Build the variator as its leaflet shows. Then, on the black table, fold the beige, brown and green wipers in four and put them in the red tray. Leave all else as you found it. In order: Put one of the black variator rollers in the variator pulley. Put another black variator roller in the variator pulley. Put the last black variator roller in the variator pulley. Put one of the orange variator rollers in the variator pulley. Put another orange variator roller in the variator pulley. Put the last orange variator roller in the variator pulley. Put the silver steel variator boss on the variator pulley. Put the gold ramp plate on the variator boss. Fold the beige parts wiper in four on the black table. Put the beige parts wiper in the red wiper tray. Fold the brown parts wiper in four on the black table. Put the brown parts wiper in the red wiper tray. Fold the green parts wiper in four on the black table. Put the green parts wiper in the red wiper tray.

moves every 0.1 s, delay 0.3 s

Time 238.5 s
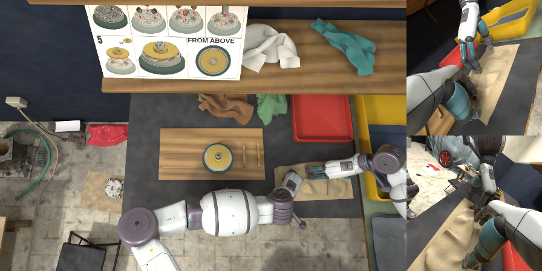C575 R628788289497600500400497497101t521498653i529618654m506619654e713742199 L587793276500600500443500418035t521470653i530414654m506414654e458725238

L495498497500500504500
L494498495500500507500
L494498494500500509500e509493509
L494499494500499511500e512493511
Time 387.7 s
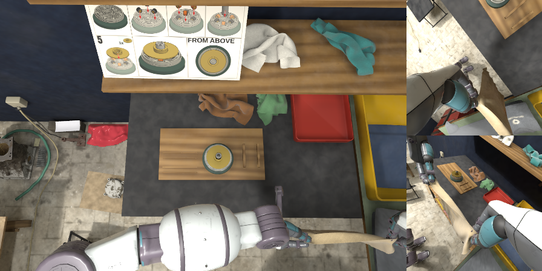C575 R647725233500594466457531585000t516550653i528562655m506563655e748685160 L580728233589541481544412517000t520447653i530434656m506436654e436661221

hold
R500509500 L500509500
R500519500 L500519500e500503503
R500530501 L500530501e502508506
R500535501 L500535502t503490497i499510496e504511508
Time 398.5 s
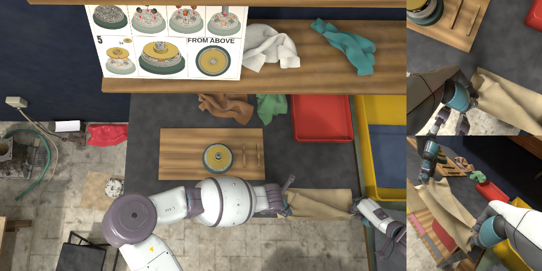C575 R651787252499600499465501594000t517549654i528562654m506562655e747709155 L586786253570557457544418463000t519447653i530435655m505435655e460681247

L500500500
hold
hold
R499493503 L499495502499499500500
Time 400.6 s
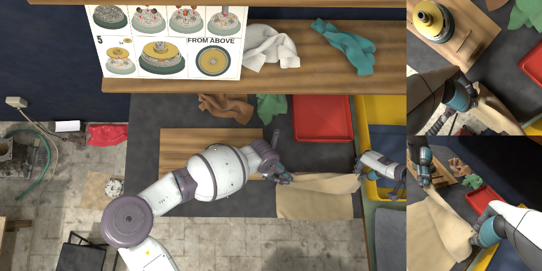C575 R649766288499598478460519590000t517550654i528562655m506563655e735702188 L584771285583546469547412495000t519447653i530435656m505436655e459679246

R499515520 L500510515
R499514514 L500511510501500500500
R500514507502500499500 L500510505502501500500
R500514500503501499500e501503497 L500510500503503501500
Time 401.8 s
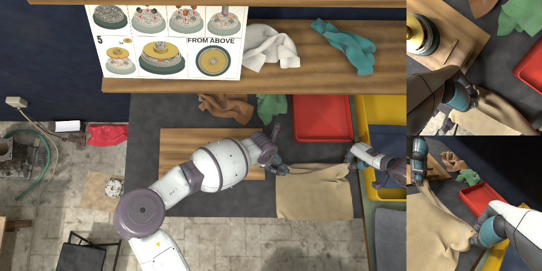C575 R650781299499599485462513592000t517550654i528562654m506563655e730709194 L584781292580549465547413485000t519448653i530436655m506436655e465685250

hold
hold
hold
R501500495501500500500 L501500496501502500500e502495501
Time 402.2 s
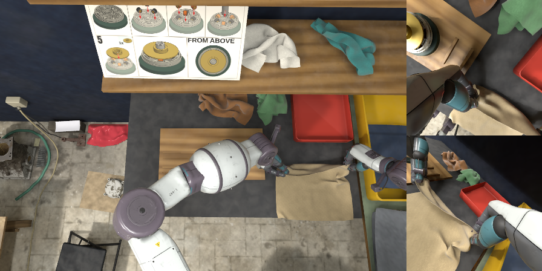C575 R650782298499599486462513592000t517550654i528562654m506563655e730710193 L584782292579550465547413484000t519448653i530436655m506436655e465685250

R501500490502500500500 L501500492502504501500e502494501
R501500483503501500500 L502499487504506501500
R501500479505501500500 L501500483505507501500
R501500476505502500500 L501500481505507501500
R501501476505502500500 L501500481505507501500
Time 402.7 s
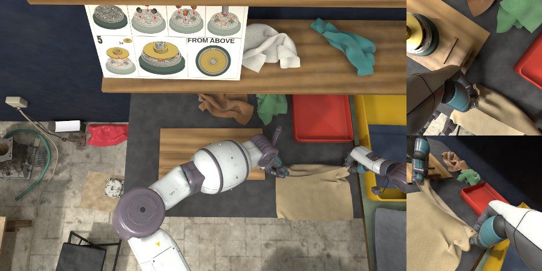C575 R650782296499599488462511592000t517550654i528562654m506563655e732710191 L584782290578551463547414481000t519448653i530436655m506436655e465683250

R501501477505501500500 L502500481505508501500
R501502477505501500500 L502501482505508501500
R501502477503501500500e509498480 L502501481504506501500e498494500
R501502477502501500500 L501501481502504500500e497495498
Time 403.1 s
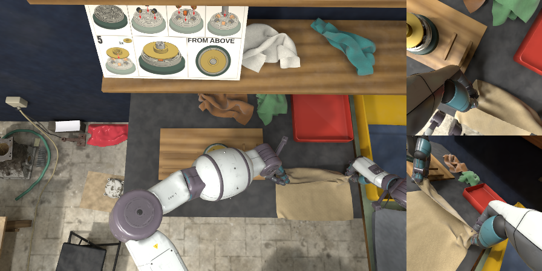C575 R650782287499600495465504593000t517549654i528562654m506562655e736710182 L584782282573555460546416470000t519448653i530436655m506436655e463682249

R500502478 L501502481501502500500e497497498
R501504477 L500504481e497500498
R501504478 L501503481e497499498
R501505477 L501503482
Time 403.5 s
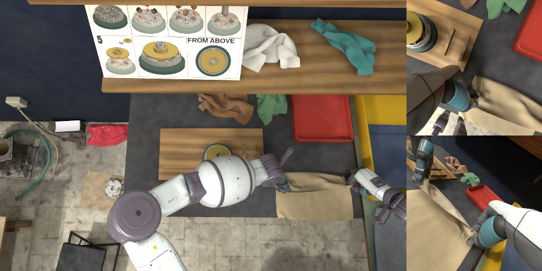C575 R651783276499600500466500594000t517549654i528562654m506562655e741710172 L585783273570557457544418463000t519448653i530436655m506436655e462680249

R500506478 L501504482
R501505480 L500504482
R500506480 L500505483
R501506482 L501505484
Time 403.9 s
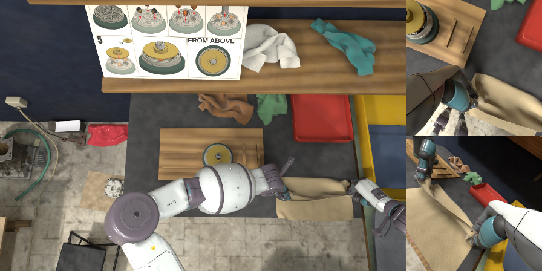C575 R651785267499600500466500594000t517549654i528562654m506562655e743710165 L585784266570557457544418463000t519448653i530436655m506436655e461680248

R500506482 L501505484
R501507483 L501505485e500500500
R500508483 L500506485
R501508485 L500506487
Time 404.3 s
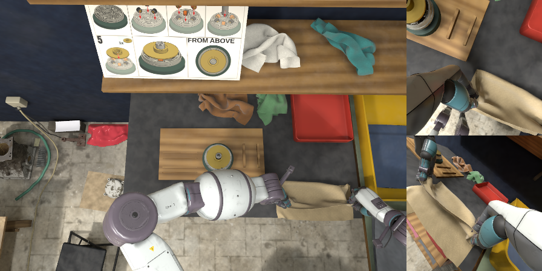C575 R651787261499600500466500594000t517549654i528562654m506562655e745711161 L586786260570557457544418463000t519448653i530436655m506436655e461681247

R500507488 L500506488
R500505492 L500504492
R500503495 L500503495
R500502497
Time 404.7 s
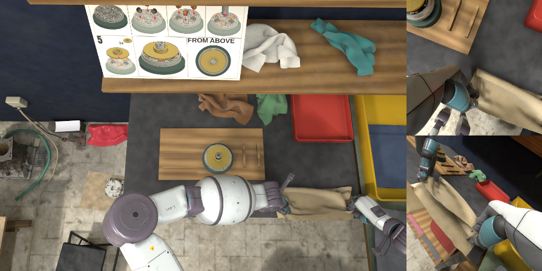C575 R651790254499600499466500594000t517549654i528562654m506562655e746711156 L586788254570557457544418463000t519448653i530436655m506436655e460682247

L500501499
hold
hold
hold
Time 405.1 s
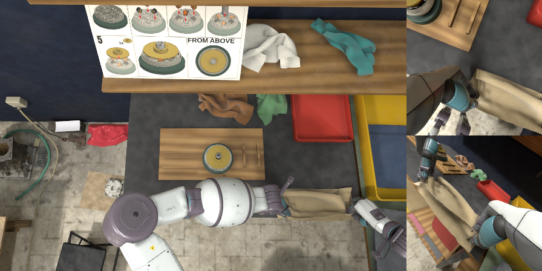C575 R651791252499600500466500594000t517549654i528562654m506562655e746711155 L586789253569557457544418463000t519448653i530436655m506436655e460683247

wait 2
R501500499t507523492i501486494m501493496 L500499500t503490497i499507497
R501500498t506516495i501492497m500496497 L500498500t503493498i499505498m500502499
R501500497t505504499i501502500m500503499 L500497500t503501499i500496500m500498499
R501500497t503502500i499502500m500501500 L500497500t503501500i500500499m500500499
R501500497t504498500i499506500m500504500 L500497500t503505500i500497499m500496499
R501500497t505500500i499502499m500501500 L500498500t502503500i500500499m500498500
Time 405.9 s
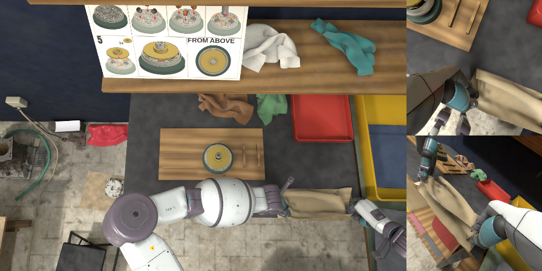C575 R651791252499600499466500594000t518550654i531562655m506563655e746711154 L586789253569557457544418463000t519448653i530435655m506436655e460683247

R501500497t504497499i500505498m500505499 L500498500t502506500i500496499m500495500
R501500496t503493499i500508499m500506500 L500498500t500503500i500498500m500498501
R501500495t501488499i500512499m500509500 L498498500t500504500i500495500m500495500
R500500493t499490500i500509501m500509500 L496500500t499506500i500493500m500493500
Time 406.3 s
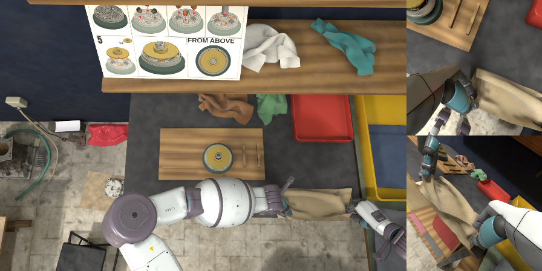C575 R652791251499600499466500594000t521549654i530568655m506567655e747711153 L586788253569557457544418463000t521452653i530432655m505432654e460682247

R500500491t498495500i500504501m500506500 L491501500t499509500i500491500m500490500e495497496
R500500489i500500501 L488501500t500509500i500491500m500491500
R501499489 L485500499
R501498490t500498500i500501500m500502500e502494493 L484499499t500501500i500499500m501500500e482507487
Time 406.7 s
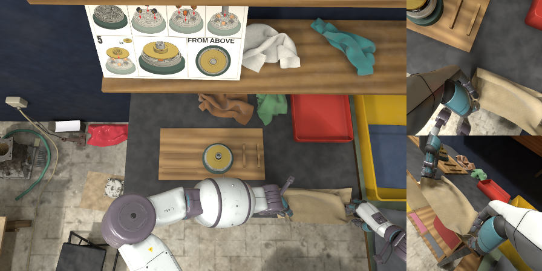C575 R652791249499600499466500594017t523539653i530578654m506575654e747711151 L585787253569557457544418463008t522457653i530428654m505427654e459682246

R501497491t500494500i500505500m500506500e502493494 L480498498t500502500i500498500m500498500
R502494493 L476497497t500505500i500495500m500495500
R501488493 L477495496t500509500i500491500m500491500
R501483495500499500500 L481493495501501499500t500509500i500492500m500492500
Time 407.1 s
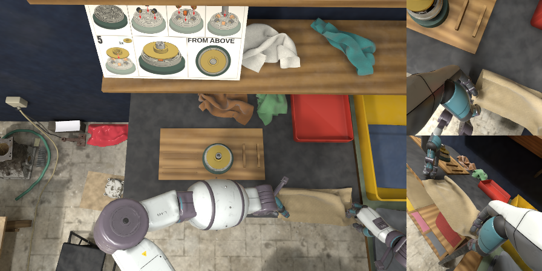C575 R652791244499600500466500594020t522538653i530579655m506578654e748709148 L580787252569557457544418463025t521465653i530419654m506419654e454682243

R500480499500493500500t500496500i500504500m500504500 L488491494507503497500
R499480504500488500500t500493500i500507500m500507500 L495490494512505494500e477506478
R496479510500484500500t500490500i500510500m500510500 L499489494515506492500t500501500e476514475
R494480515500482500500t500489500i500511500m500511500 L499489494516506492500
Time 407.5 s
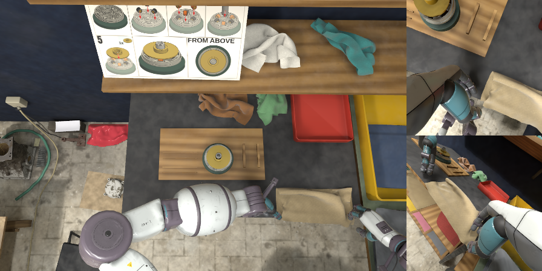C575 R653786242499600500465500594031t521532653i530583655m506584654e749706145 L571785251570557457544418462040t521472653i530412654m506412654e445683235

R492480519500481500500 L499488494516506492500
R491482519499482500500 L500489495516506491500
R490486518499482500500 L500492495515506491500
R490490517500482501500e494495526 L500496495516506492500
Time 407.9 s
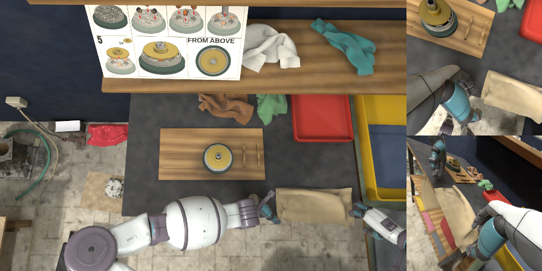C575 R652778245500600500447500585050t521523653i530593655m506594654e749703147 L569781249572559462533424444044t521475653i530410654m506410654e436686226

R489492516500482501500e494498525 L500498494517506493500
R489493516500482500500e493500526 L501499493517505494500
R487494516500481500500e491503529 L503500493517504495500
R486495517500482500500e490503530 L504500493518504495500
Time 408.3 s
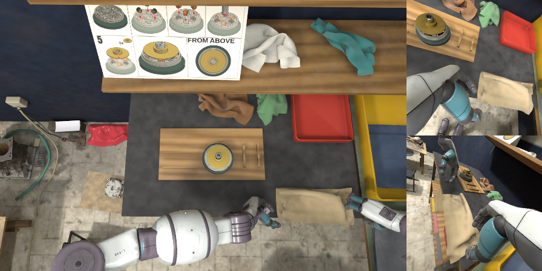C575 R648772252500600500427500568059t521519653i530597655m506598654e747702157 L570778247575558469519436426044t521475653i530410654m506410654e430690217

R485496517500482500500e488504532 L505501493518505495500
R484495517500482500500e487504532 L505501493518505495500
R483495516500482500500e485504533 L507501493518504495500
R482497516500482500500e483505534 L507501493517504495500
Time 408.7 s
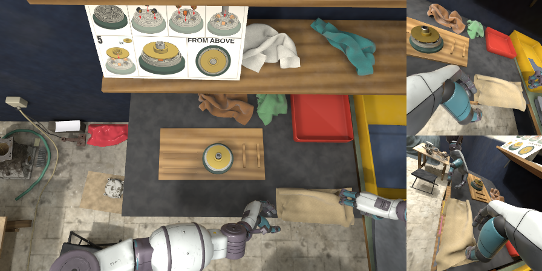C575 R643770258500600500412500548059t521519653i530598655m506598654e744702168 L571777245577560478509455411044t521475653i530410654m506410654e426695211

R481498516499482500500e482506535 L509500493517504495500
R481499517499482500500e480506535 L509501493518505495500
R483499514500485500500e483506528 L510501492518505495500
R487499510500489500500e486502522 L510501493517505495500
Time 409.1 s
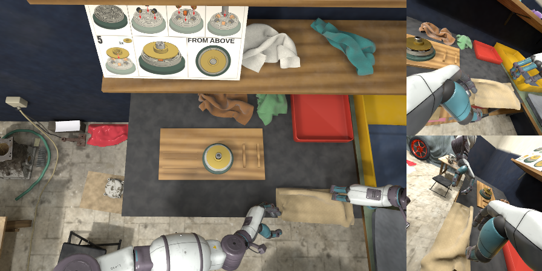C575 R635768266500600500402500521059t521519653i530598655m506598654e736704184 L574777242580559488500481402044t521475653i530410654m506410654e424703207

R492500505500494500500 L509501493514503496500
R496499504500497500500 L507500495511502497500
L505500497507502498500
L503501499
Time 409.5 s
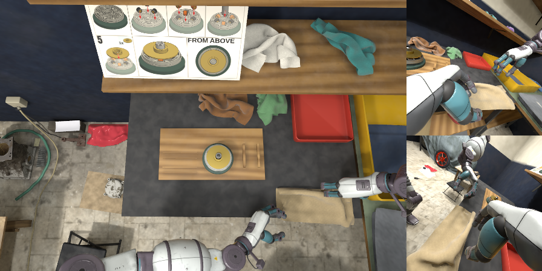C575 R629767271500600499400500501059t521519653i530598655m506598654e731706194 L578778240582557497492505400044t521475653i530410654m506410654e425711206

L501500500501500499500
hold
hold
hold
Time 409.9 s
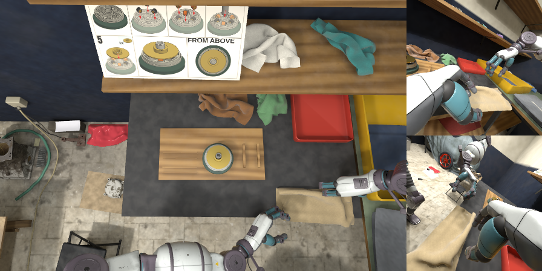C575 R628767271500600500400500500059t521519653i530598655m506598654e730706194 L580777239583555500491514401044t521475653i530410654m506410654e426713206

R498503500500499500500 L502502497504500501500
R495505500 L505503493508500501500
R492509500500499500500 L508504489513499502500e509516508
R490510500 L510504487517498503500e511520511
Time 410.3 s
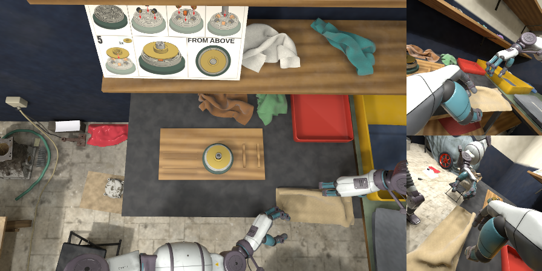C575 R628767271500600500400500500059t521519653i530598655m506598654e730706194 L580778239583555501491516402044t521475653i530410654m506410654e426714206

R489512500500499500500 L512505487519498503500
R488511500 L513506488519499503500
R488512500500499500500 L513507489519499503500
R488512500500498500500 L514507491519498503500
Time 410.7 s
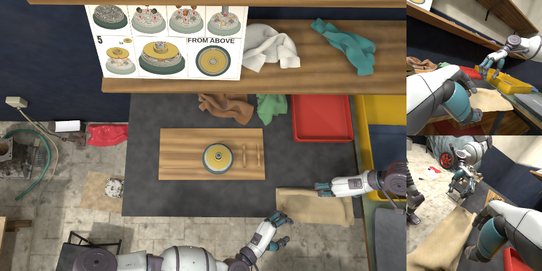C575 R625771271500600499400500499059t521519653i530598655m506598654e729708196 L583779235581557513492533406044t521475653i530410654m506410654e429719208

R491510500 L515508492519498503500e522529511
R494507500 L516508493519498503500e523529511
R496504500 L516509493519499503500e523528510
L516510493518498503500e523529507
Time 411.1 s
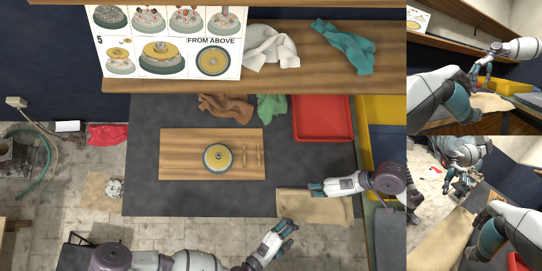C575 R620776271500600499400500496059t521519653i530598655m506598654e726710199 L588781232578555530492556418044t521475653i530410654m506410654e436730212

L517509495516495505500e527531506
L518509496514491506500e531535505
L519510497512488507500e536540503
R500501500 L520510499511486507500e540542501
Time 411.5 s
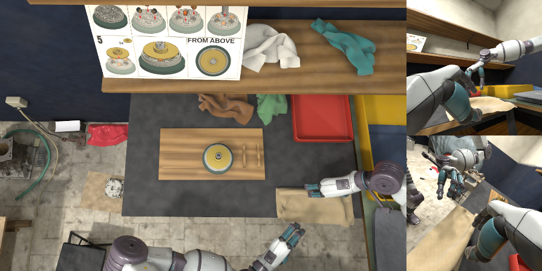C575 R619777271500600499400500496059t521519653i530598655m506598654e725712200 L594785230575549545490575435044t521475653i530410654m506410654e445742216

R500500500 L522511503511485507500e543541500
L523512505511485507500e545539499
L524513507511485507500
L524514508511486507500
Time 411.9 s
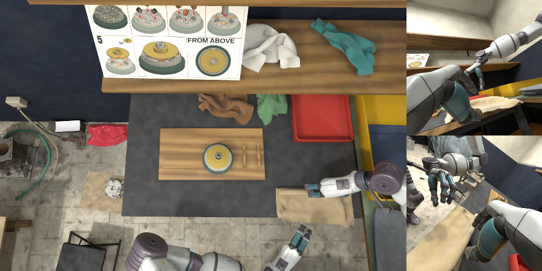C575 R619777271500600499400500496059t521519653i530598655m506598654e725712200 L601789230561546565493584447044t521475653i530410654m506410654e458757217

L525514510511486507500
L525514511511486507500e546528496
L521511510509488506500e540521497
L516508508506491504500e530514498
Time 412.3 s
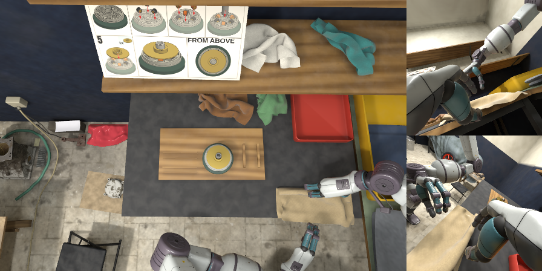C575 R619777271500600499400500496059t521519653i530598655m506598654e725712200 L610794234542539582494591460044t521475653i530410654m506410654e476772216

L509505505503494503500
L505504502502497502500
hold
hold
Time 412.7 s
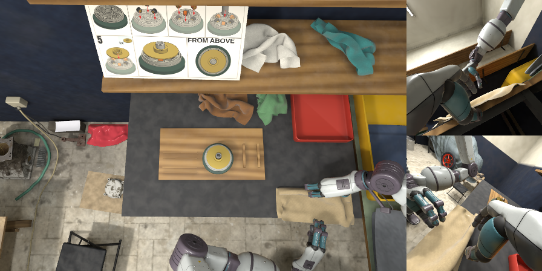C575 R619777271500600499400500496059t521519653i530598655m506598654e725711200 L617797238526532591492595469044t521475653i530410654m506410654e492781214

hold
L501500504
L502500508
L503499512
L503499512
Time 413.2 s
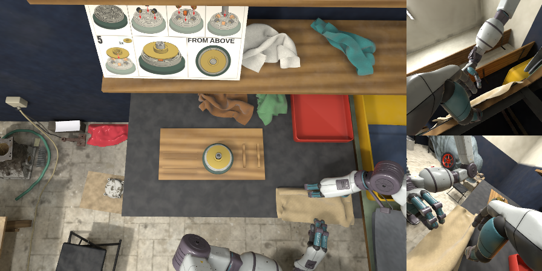C575 R618777271500600499400500496059t521519653i530598655m506598654e725712200 L617798239524531592492595470044t521475653i530410654m506410654e495782214

L503498510
L502498507
L501495504
L500492503e500496505
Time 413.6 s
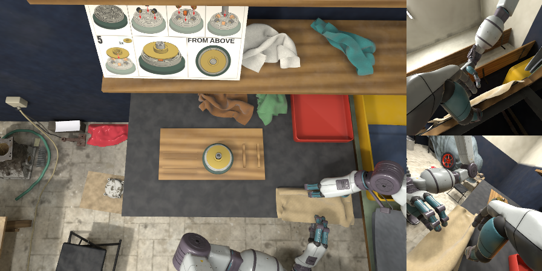C575 R619777271500600499400500496059t521519653i530598655m506598654e725712200 L618798243524531592492595470044t521475653i530410654m506410654e495781215

L500491501e500496505
L500491501e500497504
L500492500t500497500e500499502
L500491500e499498502
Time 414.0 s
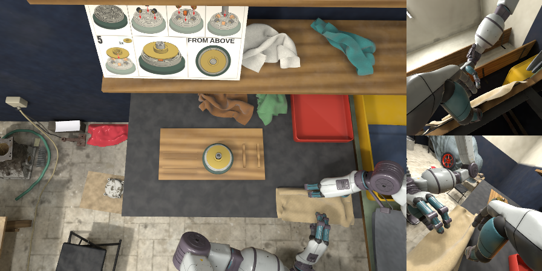C575 R619777271500600499400500496059t521519653i530598655m506598654e725712200 L619796245524531592492595470044t521475653i530410654m506410654e495780217

L500491500499500500500t500491499e499498502
L500491501498500500500t500488498e499497503
L500491502498500500500t500484498
L500490502498500501500t500480498
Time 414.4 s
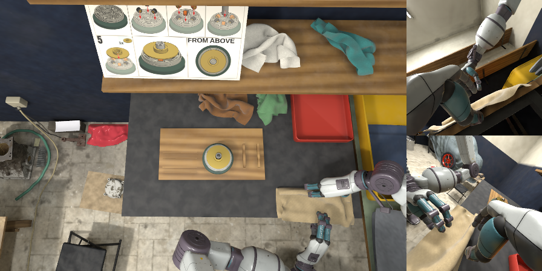C575 R619777272500600499400500496059t521519653i530598655m506598654e725712200 L619793245524531592492595470054t522484654i530410654m506410654e494779218

L500491503497500501500t500476497
L500491504497500501500t499471497
L500491504t499467496
L500492504499500501500t499463495
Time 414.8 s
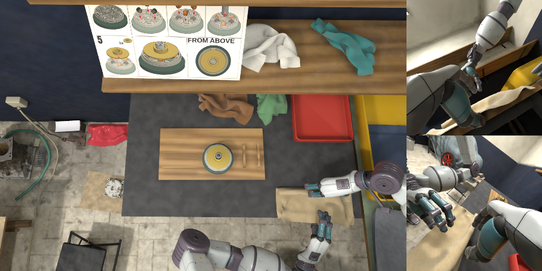C575 R619777272500600499400500496059t521519653i530598655m506598654e725712200 L619791246524534591491594467060t522490654i530410654m506410654e494778219

Lt499459494
Lt499455493
L499493503t499452491
Lt499449490
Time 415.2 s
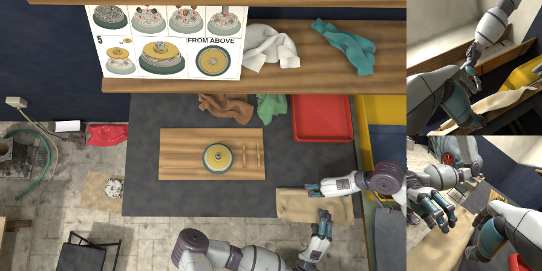C575 R619777271500600499400500496059t521519653i530598655m506598654e725712200 L619791247524538589490593464063t523493654i530410654m506410654e493778219

Lt499446489
Lt499446488
Lt499446487
Lt498446486
hold
Lt497447486
L500491503
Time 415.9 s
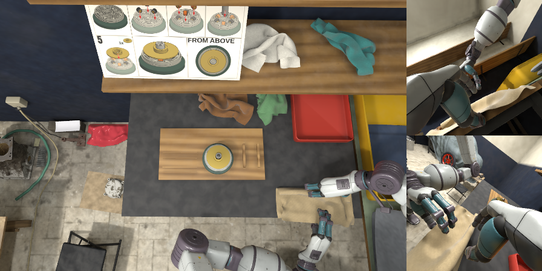C575 R619777272500600499400500496059t521519653i530598655m506598654e725712200 L619792247524539589490592462059t523490654i530410654m506410654e493778219

L500493502t497447486
L499496499504500499500t496448486
L499499497505500499500
L499502495506500500500t497450486
L499503495506500500500e504501500
